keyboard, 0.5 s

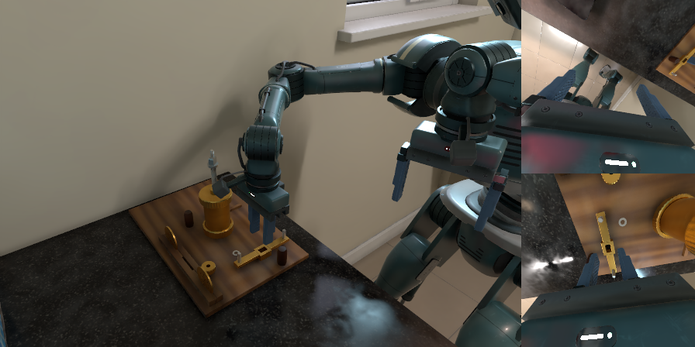R -2 507 589, -2 100 0, -61 -1 79, 34. L 266 338 451, 0 100 0, -79 0 61, 110. Base. Camera 586, 0 52 85, 100 1 0

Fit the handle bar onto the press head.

R> a1 f40 s1 e1 l1
